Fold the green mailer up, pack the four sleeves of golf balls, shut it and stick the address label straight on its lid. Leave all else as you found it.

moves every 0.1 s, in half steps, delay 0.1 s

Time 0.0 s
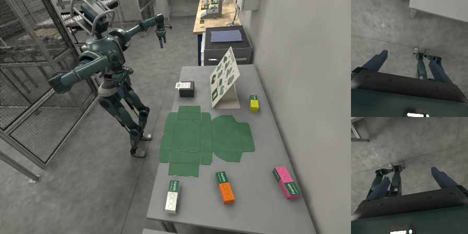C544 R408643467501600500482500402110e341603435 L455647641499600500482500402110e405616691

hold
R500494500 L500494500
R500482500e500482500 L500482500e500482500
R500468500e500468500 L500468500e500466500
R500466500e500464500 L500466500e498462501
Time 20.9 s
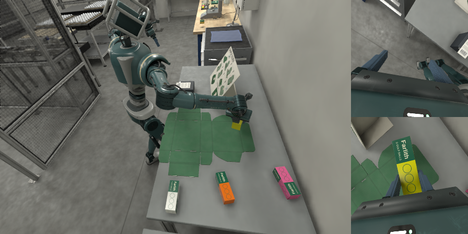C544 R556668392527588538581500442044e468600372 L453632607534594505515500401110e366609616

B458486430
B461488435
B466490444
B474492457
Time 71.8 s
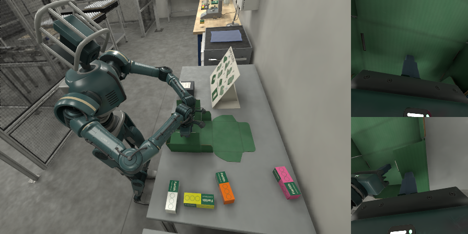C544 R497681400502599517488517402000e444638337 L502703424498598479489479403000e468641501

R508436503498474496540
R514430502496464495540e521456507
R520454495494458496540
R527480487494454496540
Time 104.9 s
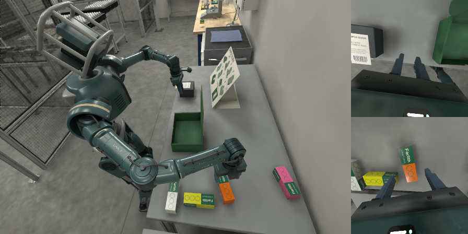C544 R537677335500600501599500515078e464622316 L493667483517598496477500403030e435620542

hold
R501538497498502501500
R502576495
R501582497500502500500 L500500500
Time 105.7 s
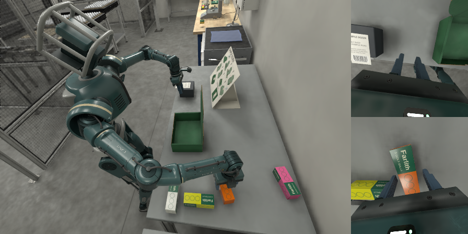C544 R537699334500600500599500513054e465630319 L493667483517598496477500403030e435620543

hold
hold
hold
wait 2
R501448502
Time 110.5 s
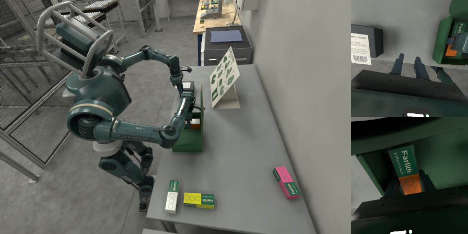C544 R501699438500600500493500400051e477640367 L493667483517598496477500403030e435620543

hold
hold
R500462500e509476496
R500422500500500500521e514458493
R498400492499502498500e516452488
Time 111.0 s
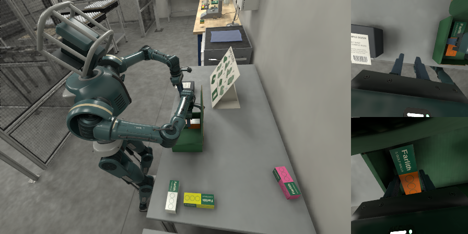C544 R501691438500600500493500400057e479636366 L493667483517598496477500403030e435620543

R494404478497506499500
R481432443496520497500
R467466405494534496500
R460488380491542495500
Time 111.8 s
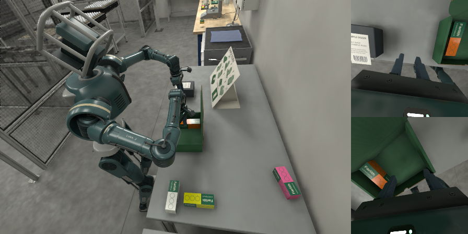C544 R489674400505599490449494414072e474627332 L493667484517598496477500403030e435620543

R469496368489544496500
R472494369489546496500
R475494370488546494500
R478496368490544494500
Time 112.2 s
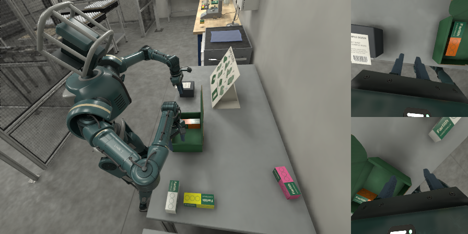C544 R483673373505598481423492436072e459624311 L493667483517598496477500403030e435620543

R482494366490544494500
R487492367488544494500
R490494369488544494500
R493494370490544494500
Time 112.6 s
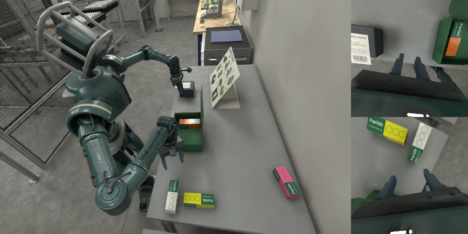C544 R480672344502596473407492465072e439618296 L493667483517598496477500403030e435620543

R497492370490544494500
R501492369490544494500
R503494369490544494500
R506494370490542494500
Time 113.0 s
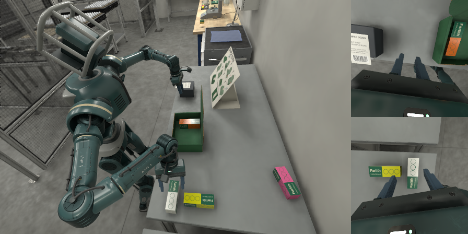C544 R480670313496594467400496501072e421613289 L493667483517598496477500403030e435620543

R509492371490542494500
R513492371490544494500
R518492371490544494500
R518492371488544494500
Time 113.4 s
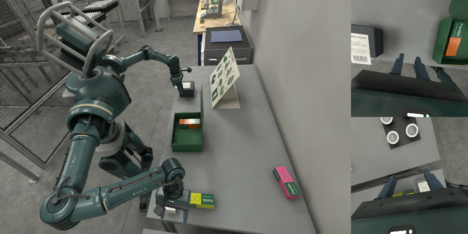C544 R483668285488592464406501534072e416611288 L493667483517598496477500403030e435620543

R519494382490540494500
R513496427493524495500
R506498475496508497500
hold
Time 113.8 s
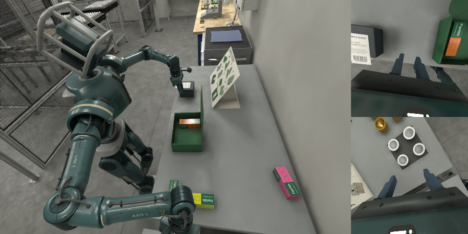C544 R484668272485591462412505548072e418612289 L493667483517598496477500403030e435620543

hold
hold
hold
R503502501
hold
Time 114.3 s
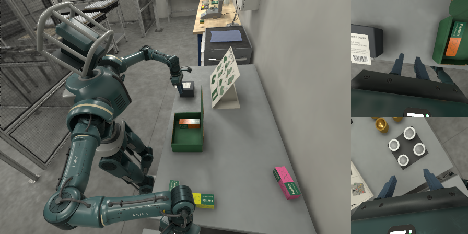C544 R485668272485591462412505547072e418612289 L493667483517598496477500403030e435620543

R501502502
hold
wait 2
B500500503
B501498511
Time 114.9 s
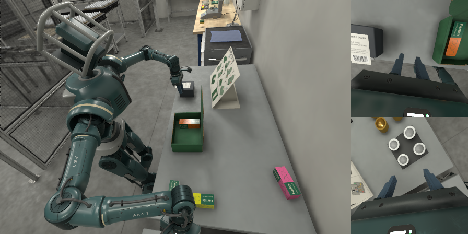C544 R485668272485591462412505547072e418612289 L493667484517598496477500403030e435620543

B503495522
B505492535
B507489546
B508487556
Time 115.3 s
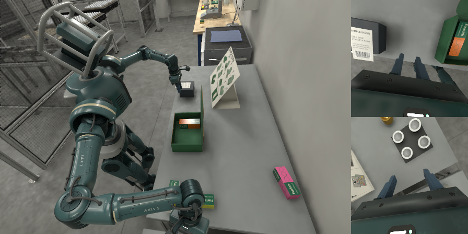C544 R501668280489591461408505538072e433612290 L488667491517598498487500401030e425620544

B510486564
B511485571
B511484575
B511483578
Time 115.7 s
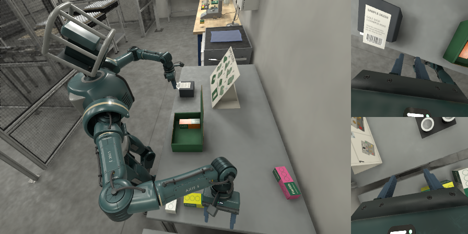C544 R533668301497591459402505519072e464612297 L477667505517598501507500400030e404620544

B512483579
B512483577
B511484574
B510485569
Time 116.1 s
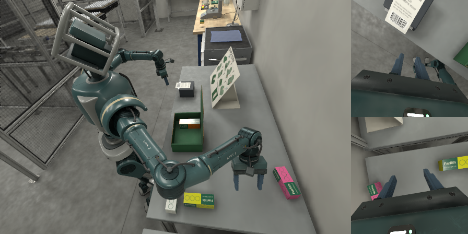C544 R563668331506591460400505496072e497612312 L462667517517598505530500405030e382620539

B509486563
R500498500 B508488554
B506490544
B505493533
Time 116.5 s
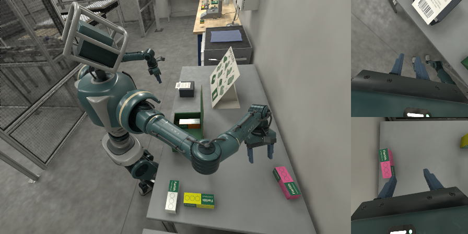C544 R578668355512591461402505481072e517612327 L450667523516598508544500410030e367620532

B503495522
B501498510
hold
hold
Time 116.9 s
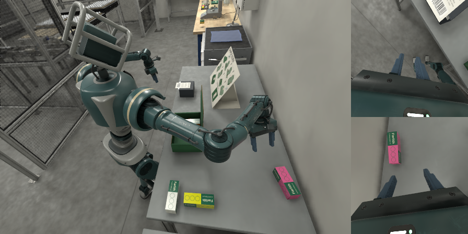C544 R582668364515591462403505476072e522612331 L446667525515598508549500413030e363620530

hold
hold
R540520476496508495500
R577540452494518492500
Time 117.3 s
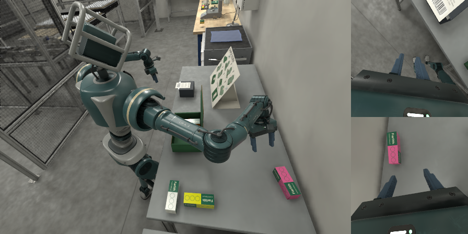C544 R583668363515591462403506476072e523612332 L446667525515598508549500413030e363620530

R588552444493520490500
R580546450493518490500
R553528468494512492500
R524512486
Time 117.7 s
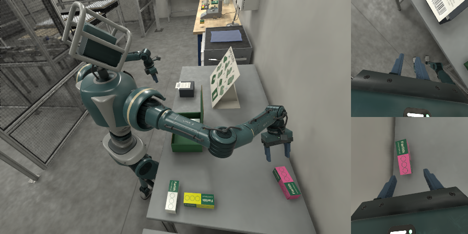C544 R600678352514588455401511490072e528618341 L446667525515598508549500413030e363620530

R507502497
hold
hold
R512536483499502503500
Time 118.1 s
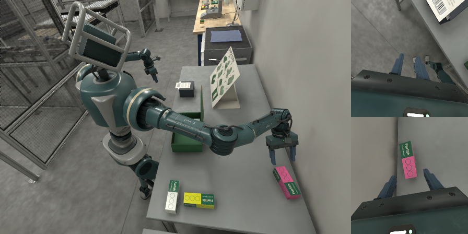C544 R602679351515588454401512490072e528618341 L446667525515598508549500413030e363620530

R520570464501504506500
R519576462501504506500
R511560468
R507550472
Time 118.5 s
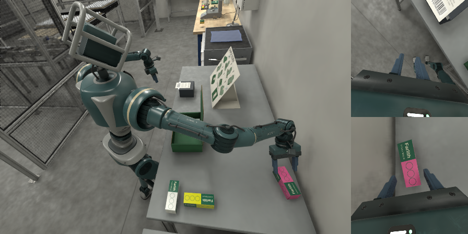C544 R606692344511588454401508493072e531624347 L446667525515598508549500413030e363620530

R506544475499500498464
R504528485
hold
hold
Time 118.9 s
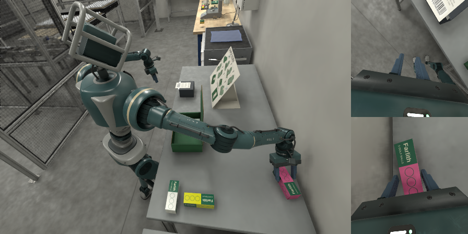C544 R606699341511588454401509493051e531626349 L446667525515598508549500413030e363620530

hold
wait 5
R502500499
hold
hold
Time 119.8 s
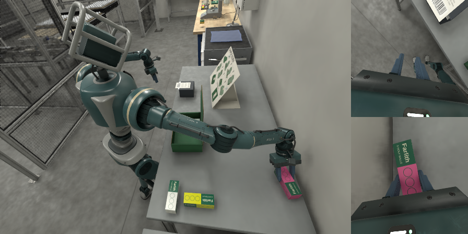C544 R606698341511588454401509493044e531626349 L446667525515598508549500413030e363620530

hold
R487462506500492504500
R473424513499484507500
R463416516499474507500
R461430521499466507500
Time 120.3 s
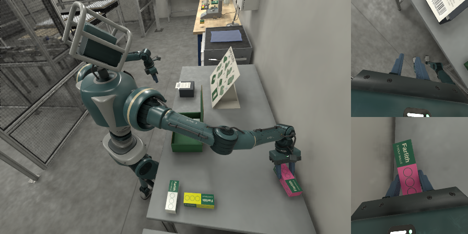C544 R603689343512588454401506485044e527619340 L446667525515598508549500413030e363620530

R462450527498458505500
R461464530497450504500
R459472531497444504500
R458474533499444503500
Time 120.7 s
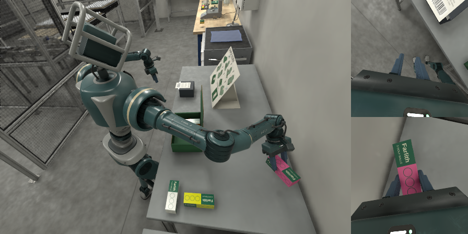C544 R594678349527588460414503448044e520611329 L446667525515598508549500413030e363620530

R457474534499444503500e462474458
R457474534499444503500e459474462
R459472535499446503500e462474467
R459474535499446503500e460476468
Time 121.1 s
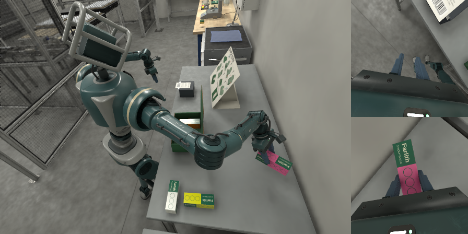C544 R585672357539588473442501418044e511604320 L446667525515598508549500413030e363620530

R459474535501448502500e463478474
R462478532501452502500
R476484520499468503500
R491492509498486501500
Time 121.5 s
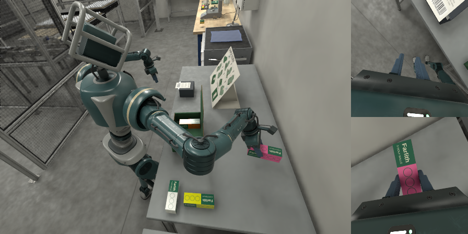C544 R577668363545588487472500404044e505600316 L446667525515598508549500413030e363620530

R499498503500496500500
hold
hold
hold
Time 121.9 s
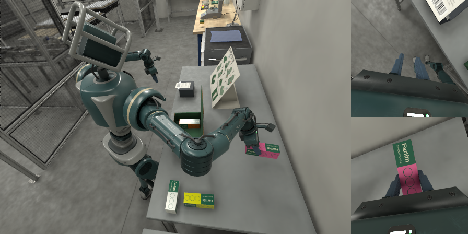C544 R577668363545588488474500403044e504600315 L446667525515598508549500413030e363620530

B499501497
B498503490
B496506480
R497498499 B493510469
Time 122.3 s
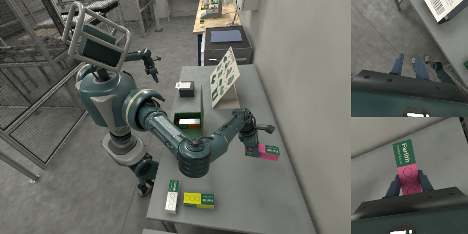C544 R573668357544588486470500405044e500600313 L448667524516598508545500411030e365620531

B491514459
B489517450
B488519442
B487522435
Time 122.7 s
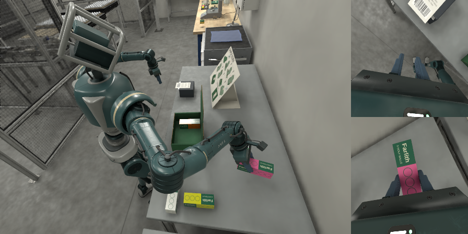C544 R558668337542588480458500409044e478600302 L456667519516598506533500406030e375620537

B486524429
B485525424
B484526421
B484527419
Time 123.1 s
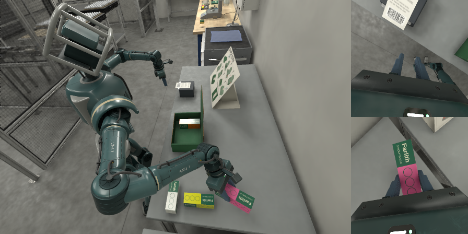C544 R527668308537588471439500421044e441600292 L468667508517598502511500401030e393620544

B484527419
B484526420
B484525423
B485524428
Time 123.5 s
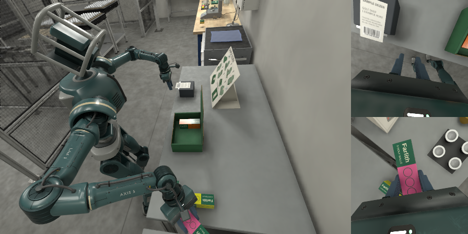C544 R487668286529588464422500438044e400600290 L477667494517598498487500401030e413620547

B487522434
B488520440
B489517448
B491514457
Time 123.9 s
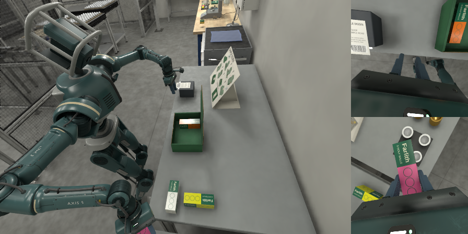C544 R454668276522588459412500453044e369600296 L482667482517598495470500405030e429620545

B493511466
B495508476
B497504488
hold
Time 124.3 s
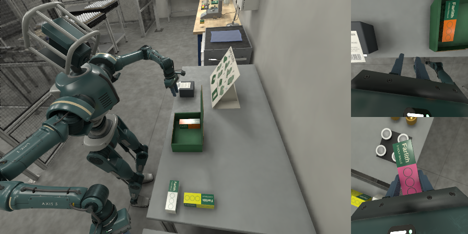C544 R440667273519588457408500460044e357600300 L483667477516598493462500407030e435620544

hold
hold
hold
hold
R526502545500490500500 L519496507494506487470
